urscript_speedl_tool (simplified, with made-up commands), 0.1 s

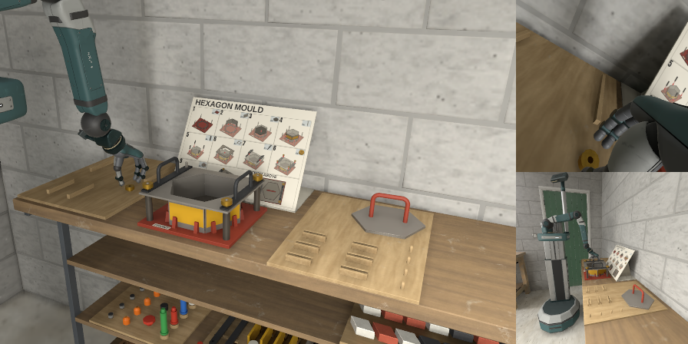R -379 508 1266, -10 99 8, 65 0 76, 36, tips 15 21 124, 21 72 125, 5 72 125. Base. Camera 553, 1 35 94, 100 -3 0

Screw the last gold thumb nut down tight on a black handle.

speedl(in_tool([-0.007, -0.002, 0.045, 0.00, 0.00, 0.00]), a=5)
rq_move(158)
set_thumb([0.000, 0.000, 0.000])
set_index([0.000, 0.000, 0.000])
set_middle([0.000, 0.000, 0.000])
set_base([0.000, 0.000, 0.00])
